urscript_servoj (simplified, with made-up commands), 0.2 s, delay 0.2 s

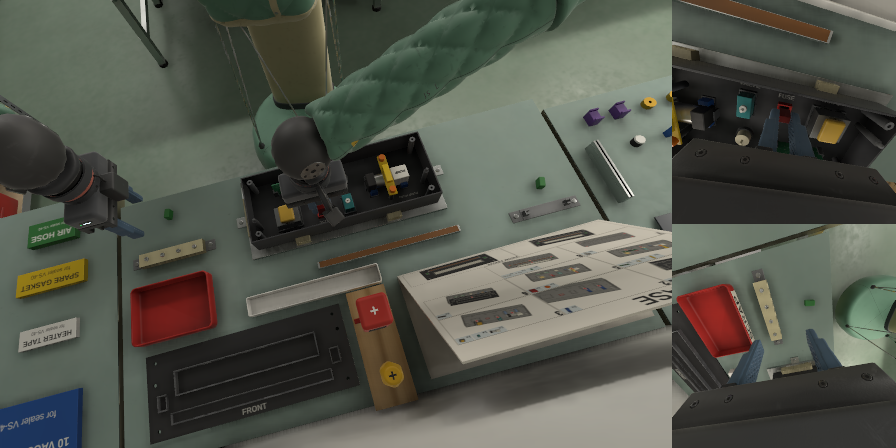R joints 94 44 -90 107 -87 92 -40, 753 -163 149, 0 0 -100, -97 -23 0, 60. L joints 106 43 -116 113 95 -72 80, 713 161 58, 0 0 -100, 23 -97 1, 15. Torso joints 568. Camera 975 241 665, -34 -7 -94, 1 100 -8
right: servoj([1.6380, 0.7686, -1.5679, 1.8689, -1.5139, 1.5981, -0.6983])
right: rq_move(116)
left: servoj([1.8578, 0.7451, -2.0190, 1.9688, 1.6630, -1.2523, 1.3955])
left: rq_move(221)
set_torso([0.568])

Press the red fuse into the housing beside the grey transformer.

left: servoj([1.8546, 0.7424, -2.0315, 1.9926, 1.5970, -1.2351, 1.4389])
left: rq_move(254)
